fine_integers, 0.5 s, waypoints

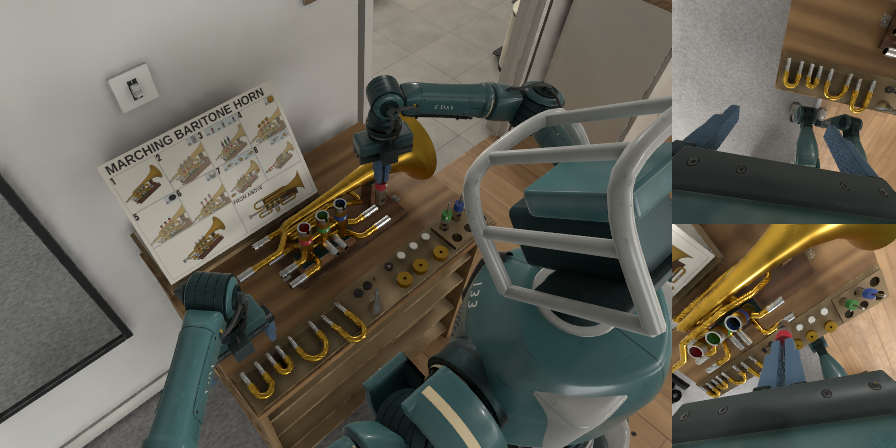R 491 -124 249, -1 -1 -100, -37 -93 1, 5. L 349 328 247, 1 0 -100, 0 -100 0, 110. Base. Camera -20 396 1037, 48 -37 -80, -64 -77 -3
49122,-12428,24873,30791,-5865,-91,495,34898,32846,24708,31376,4,127,11000,0,0,0

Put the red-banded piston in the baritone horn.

54324,3456,27324,29906,-9593,-33,0,34913,32852,24737,31370,-3,129,11000,-4,5,0
